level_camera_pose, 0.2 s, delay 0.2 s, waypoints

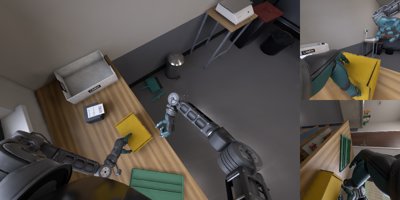R 55 729 81, -71 63 -31, 40 0 -92, 26, tips 15 19 124, 15 75 126, 6 43 74, -10 40 66. L -128 822 22, 55 79 26, 3 29 -96, 64, tips 17 8 123, 16 -99 126, 6 -43 74, -10 -40 66. Base. Head 26 69. Camera 895, 0 93 36, 100 0 0
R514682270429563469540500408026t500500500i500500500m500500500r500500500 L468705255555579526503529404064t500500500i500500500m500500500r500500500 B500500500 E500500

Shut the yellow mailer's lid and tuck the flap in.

Rt500500501m500500499r500500499 L468707255555580524503527404050t500500499i496509501m500500499
